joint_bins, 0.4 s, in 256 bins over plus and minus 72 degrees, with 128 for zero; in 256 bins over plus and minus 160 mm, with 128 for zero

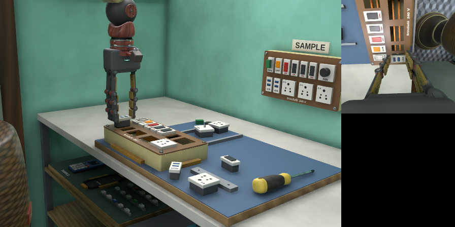R joints -32 4 38 102 0 36 -81, 435 251 105, 0 0 -100, -92 -40 0, 47. Torso joints 218. Camera 304 -818 380, 24 94 -25, 97 -24 2

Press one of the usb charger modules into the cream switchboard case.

128 130 130 127 128 125 128 73 128
